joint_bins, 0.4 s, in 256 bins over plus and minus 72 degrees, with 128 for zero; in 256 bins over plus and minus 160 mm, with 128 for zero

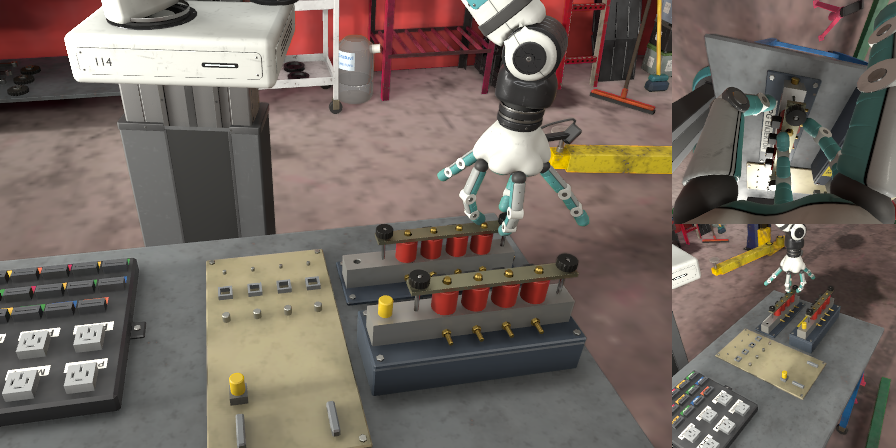R joints -68 51 83 -1 47 98, 292 566 957, 0 -3 -100, 86 -50 1, 45, tips 0 -30 147, 112 -37 129, 21 25 148, -18 23 146, -108 -35 134. Torso joints 804. Camera 1068 368 1477, -81 -5 -58, -6 100 1

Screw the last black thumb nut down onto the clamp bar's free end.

128 128 128 128 128 128 62 128 129 128 128 128 128 122 124 126 130 126 129 125 127 125 128
